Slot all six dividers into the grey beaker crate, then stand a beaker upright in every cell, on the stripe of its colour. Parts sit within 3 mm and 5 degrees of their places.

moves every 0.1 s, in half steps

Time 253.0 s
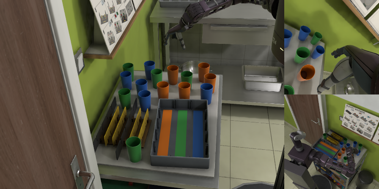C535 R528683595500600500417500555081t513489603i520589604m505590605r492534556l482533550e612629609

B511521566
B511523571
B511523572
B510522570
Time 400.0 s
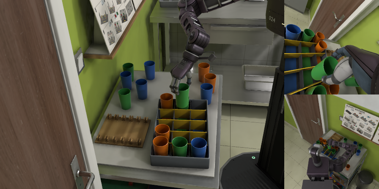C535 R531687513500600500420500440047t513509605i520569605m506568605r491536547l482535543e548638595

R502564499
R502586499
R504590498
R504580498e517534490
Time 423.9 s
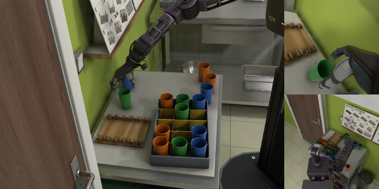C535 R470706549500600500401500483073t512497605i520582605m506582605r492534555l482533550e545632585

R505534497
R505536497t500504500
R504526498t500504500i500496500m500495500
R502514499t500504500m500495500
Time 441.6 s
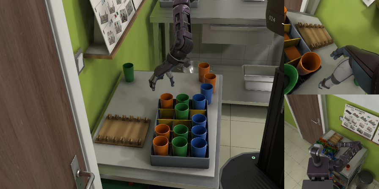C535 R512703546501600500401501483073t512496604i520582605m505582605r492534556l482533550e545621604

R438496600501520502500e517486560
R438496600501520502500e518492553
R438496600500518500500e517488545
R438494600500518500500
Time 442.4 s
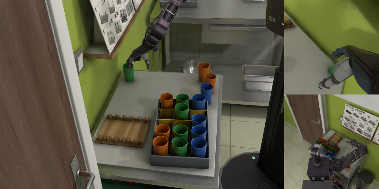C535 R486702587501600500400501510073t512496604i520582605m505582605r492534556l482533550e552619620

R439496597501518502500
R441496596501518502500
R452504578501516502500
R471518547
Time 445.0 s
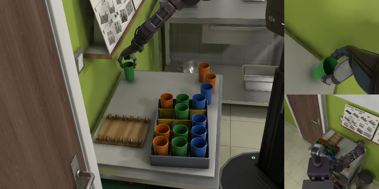C535 R474710605500600500402500522047t513509604i520568605m505569605r492534552l483533547e550628613

R572474484r500500498l500500498e522454565
R599480471e533466575
R608480458500496500500r499500498l500500498
R598476441500492500500
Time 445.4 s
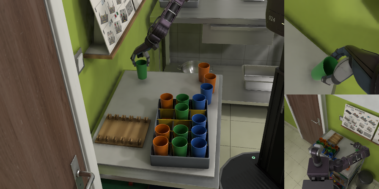C535 R492706599500600500402500521047t513509604i520568605m505569605r492533550l482533545e555620626

R580470421500486500500
R557464405499482498500r500501498l500501499
R544460396499480498500e484486481
R536458393500478500500e476484467
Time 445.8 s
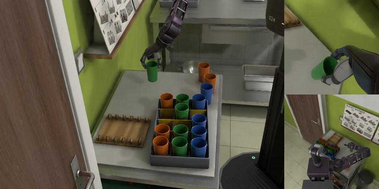C535 R503699580500600500400500509047t513509604i520568605m505569605r492534548l482534543e556618628

R535458391500478500500
R533460392501478497500
R536460393499478498500
R535458391500478500500e472488445
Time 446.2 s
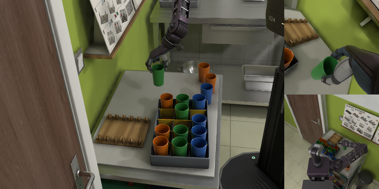C535 R510691559500600500400500493047t513509604i520568605m505569605r492534548l482534543e551616619

R533458392500478500500e471484438
R533462392500478500500e472480436
R535470391500478500500e474486426
R536480388500478500500
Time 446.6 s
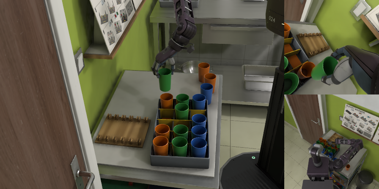C535 R516684537500600501402500478047t513509604i520568605m505569605r492534548l482534543e545612606

R535494386500476500500
R537506386499476498500
R537508386497476499500e491508409
R536508388498478501500
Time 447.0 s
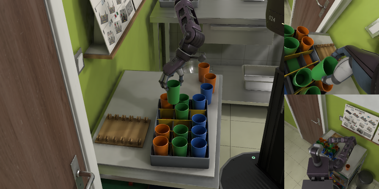C535 R523685514501600500407501462047t513509604i520568605m505569605r492534548l482534543e542614588

R535508391499478503500
R531508406500482500500
R525506431500486500500
R514500460500492500500
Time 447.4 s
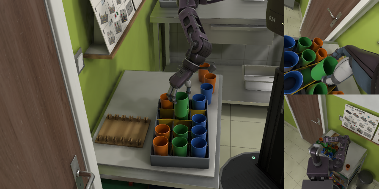C535 R528687498501600501412501453047t513509604i520568605m505569605r492534548l482534543e543617572

R507500486498496501500e501496488
R504498498
hold
hold
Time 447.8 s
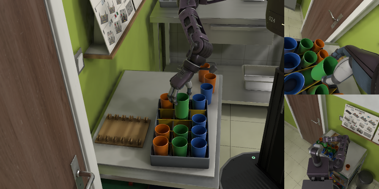C535 R529687496500600500413500451047t513509604i520568605m505569605r492534548l482534543e543616570

R504514498
R501534497
R501564497
R502586499
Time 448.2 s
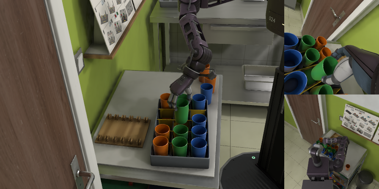C535 R528696496501600500413500451047t513509604i520568605m505569605r492534548l482534543e544621569

R504590498e515558480
R503580501e515548480
R504556498e513536485
R503536501
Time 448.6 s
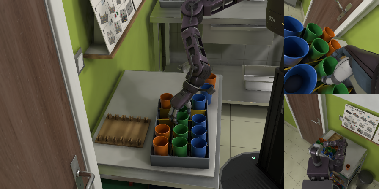C535 R528710496501600500413501451047t513509604i520568605m505569605r492534548l482534543e547631566

R504514498
hold
R502498499
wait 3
Rt500511499i499494499m500494499r500501499
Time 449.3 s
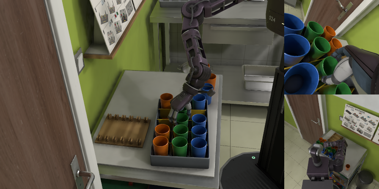C535 R528712496500600500413500451047t513509604i520568605m505569605r492534548l482534543e547632566

Rt500504500i500498500m500498500r500501500
Rt500499500i500501500m500501500r500499500
Rt500497500i500503500m500503500r500499500
Rt500495500i500505500m500505500
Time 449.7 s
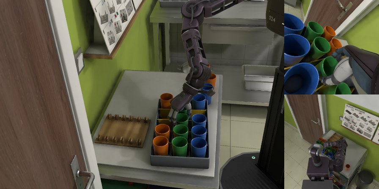C535 R528712496500600500413500451051t513507604i520570605m505570605r492534548l482534543e547632566

Rt500487500i500514500m500513500r500500503l500499502
Rt500490500i500512500m500511500l500499504
Rt500494500i500508500m500507500r500501505
Rr500500504
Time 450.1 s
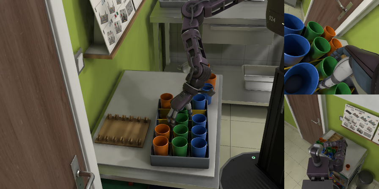C535 R528712496500600500413500451074t513496605i520583605m505582605r492534552l482533547e547632566

R504490498r500500504l500500501
R504478498l500500501
R502458499l500500501
R504448500l501499503
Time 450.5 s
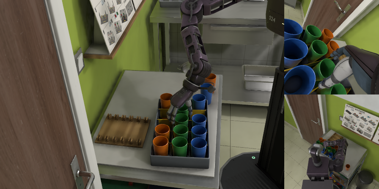C535 R528706496500600500413500451074t513496605i520583605m505582605r492534555l482533548e546630567

R502452499r500500501
R504466498l500500501
R504482498
hold
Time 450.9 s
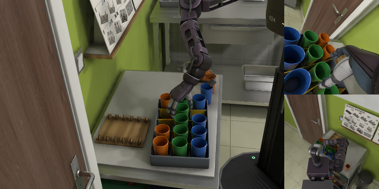C535 R528700496500600500413500451074t513496605i520583605m505582605r492534556l482533550e545626568

R502498499
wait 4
R502500499
hold
hold
R504500498
hold
hold
B497503500
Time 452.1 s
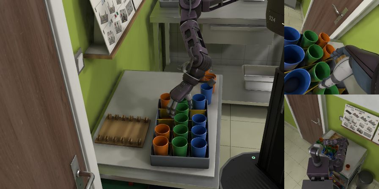C535 R528700496500600500413500451074t513496605i520583605m505582605r492534556l482533550e545626568

B488511499
B476522498
R512494497501500502500 B467529498
B467529498
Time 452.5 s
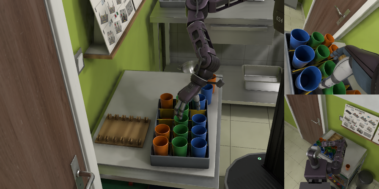C535 R539701493501600500413500452074t513496605i520583605m505582605r492534556l482533550e556626565

B473523499
R493504503 B487512499
hold
hold
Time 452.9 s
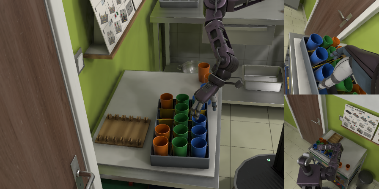C535 R550700491499600500412500452074t513496605i520583605m505582605r492534556l482533550e565626563

hold
hold
hold
hold
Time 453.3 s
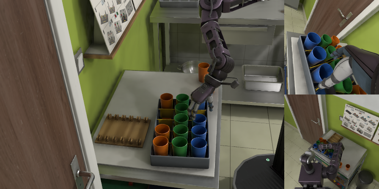C535 R548700491500600500412500452074t513496605i520583605m505582605r492534556l482533550e565626563

hold
hold
hold
hold
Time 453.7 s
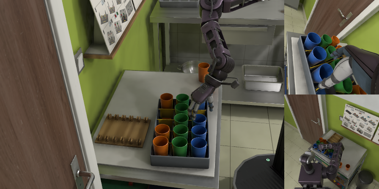C535 R547701491500600500412500452074t513496605i520583605m505582605r492534556l482533550e565626563

R509498514
R513500532
R517500560500498500500
R522502585
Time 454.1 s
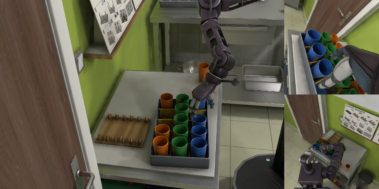C535 R549701497500600500413500451074t513496605i520583605m505582605r492534556l482533550e564626569

R528502602500496500500e496494595
R530502607500496500500e501490597
R530502607e507490600
R530502605500496500500e516494601
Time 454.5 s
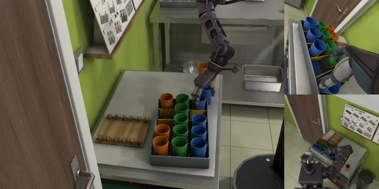C535 R554701518500600500414500450074t513496605i520583605m505582605r492534556l482533550e564624589

R530502605e524494604
R530502605502496499500e531492605
R529504604e539492601
R526508594e541492593
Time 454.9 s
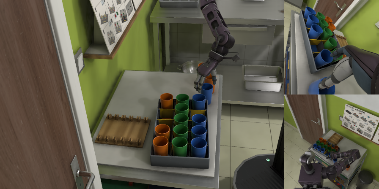C535 R560702540500600500415500447074t513496605i520583605m505582605r492534556l482533550e570623610

R519516564500498500500e532500558
R511524532
R504520509
hold
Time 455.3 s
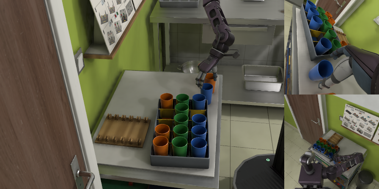C535 R562705549500600500416500446074t513496605i520583605m505582605r492534556l482533550e574624618

hold
hold
hold
R498518496t500504500i500495500m500495500
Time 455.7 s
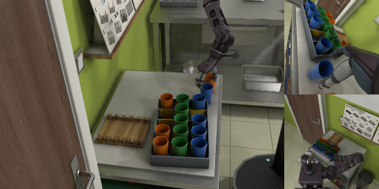C535 R562706549500600500415500447074t513496605i520583605m505582605r492534556l482533550e574624618

R498536496
R498538496502500499500m500495500
R499528498t500503500i500496500m500495500
R502516499t500503500i500495500m500495500
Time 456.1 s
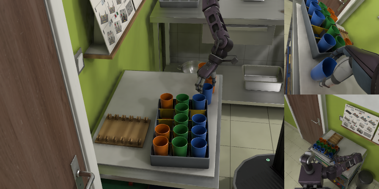C535 R562712549500600501415501447064t513500605i520577605m505576605r492534556l482533550e574628615

Rt500503500m500495500
Rt500503500i500495500m500495500
Rt500503500i500495500m500495500
Rt500503500i500495500m500495500
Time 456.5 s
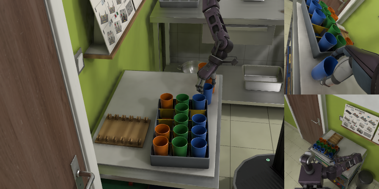C535 R562713549500600500415501447054t513504605i520571605m505570605r492534556l482533550e574628615

Rt500503500i500495500m500495500
Rt500505500i500499500m500499500
Ri499498500m500498500r500500499
Rt500510500i499495500m500495499r500500497l501500498
Rt501514499i499492499m500492498
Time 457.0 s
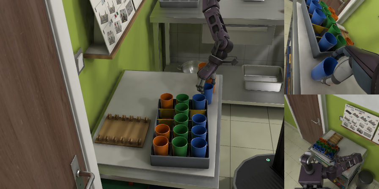C535 R562713549500600501415501447048t513507605i520567606m505567605r492534554l482533549e574628615

R501494497
R501480497t501515499i500492499m500491498r500500498l500500498
R502458499r500500498
R502426499r500500498l500500498
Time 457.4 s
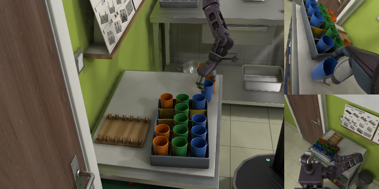C535 R562707549500600501415501447047t513507605i520566605m505566605r492534552l482533546e574626616

R500404496t500516498r500500498l500501498
R497392484
R491400467500498500500i499493499r500500498l500501498
R479428437500496500500
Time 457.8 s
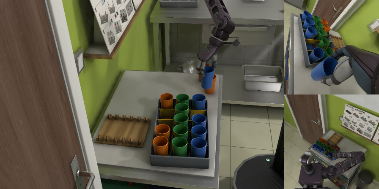C535 R560687545500600500416500446047t513507604i520566605m505566605r492534549l482534544e574617620

R468460409500494500500
R463488393500494500500r499501498l500501499
R464504391500494500500
R465510393500494500500
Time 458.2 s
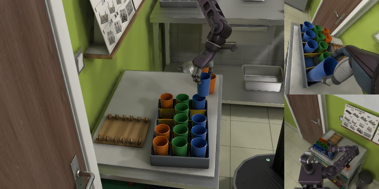C535 R553685524501600501418501443047t513507604i520566605m505566605r491535548l482535543e566615603

R468508404498494501500e477504409
R477506427499496503500
R485504454499496503500r500501499
R495502480
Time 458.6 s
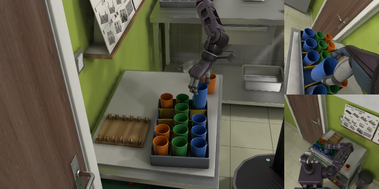C535 R548687511500600500420500440047t513507604i520566605m505566605r491535547l482535543e563616588

hold
R503498501
hold
hold
R503510496
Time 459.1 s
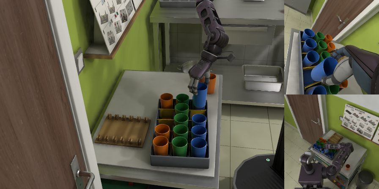C535 R548687511500600500420500440047t513507604i520566605m505566605r491536547l482535543e563616587

R501526497
R500554496500502500500
R498580496
R500590496e508556479
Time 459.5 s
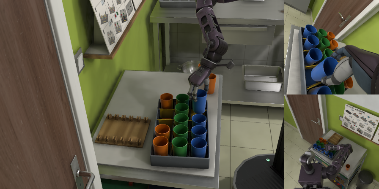C535 R547697510500600500420500440047t513507604i520566605m505566605r491536547l482535543e563623585

R501586497e509550481
R504564498
R504542500
R502520499
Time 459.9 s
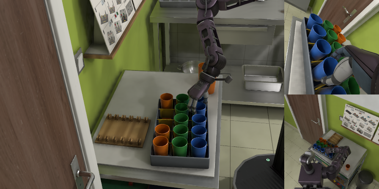C535 R547711510500600500420500440047t513507604i520566605m505566605r491536547l482535543e565631582

hold
hold
hold
Rt501510499i499495499m500495499
Rt500502500i500499500m500499500
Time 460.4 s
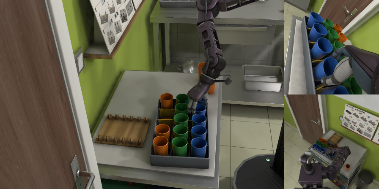C535 R547712510500600500420500441047t513506604i520566605m505566605r491536547l482535543e565632582

Rt500499500i500502500m500502500
Rt500497500i500504500m500504500
Rt500494500i500509500m500509500r500500501l500500501
Rt500487500i500515500m500515500r500500503l500498502
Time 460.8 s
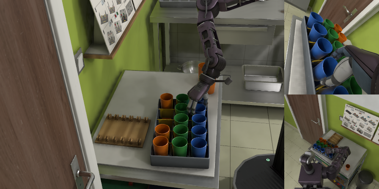C535 R547712510500600500420500441058t513502604i520572605m505572605r491535547l482535543e565632582

Rt500492500i500512500m500512500r500499503l501497503
Rt500497500r500499505l500499503
R504496498l500500502
R504482498r500500503l500500502
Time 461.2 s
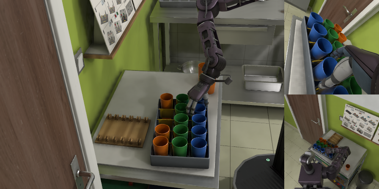C535 R547711510500600500420500441073t513496605i520582605m505582605r492534552l481533547e565632582

R504462505
R508440518r500500502
R518436538l501500501e495456546
R527462567500502500500l501500501e504470571
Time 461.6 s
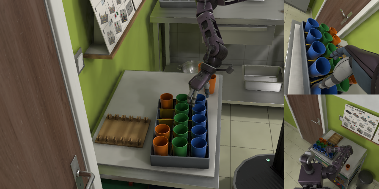C535 R549702514500600500420500441073t513496605i520582605m505582605r492534554l482533548e564626588

R536492591500504500500r500500501l500500501e516490585
R541510602502504499500l500500502
R542512604502504499500
R542512604502504499500r500499501
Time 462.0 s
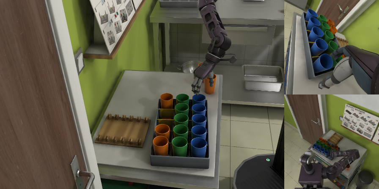C535 R557702536500600500418500443073t513496605i520582605m505582605r492534555l482533550e569625606

R541510602500504500500
R541510602500504500500
R541512602500504500500e559488589
R540512599
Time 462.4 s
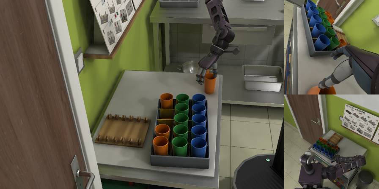C535 R565704557499600500416499445073t513496605i520582605m505582605r492533556l482533550e579624625

R534510588502504499500
R526506565
R517504541
R508502518
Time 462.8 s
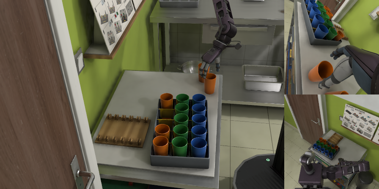C535 R569705569500600500415500447073t513496605i520582605m505582605r492533556l482533550e589622636

hold
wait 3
R499500498
hold
R499500498
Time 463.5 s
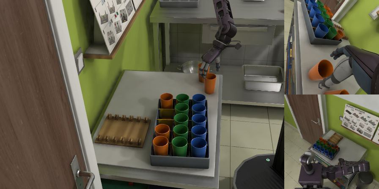C535 R569705569500600501415500447073t513496605i520582605m505582605r492533556l482533550e590621636

hold
hold
R501518497498500501500t500502500i499498500m500498500
R500536496t500504500i499495500m500495500
R499540498t500504500i500495500
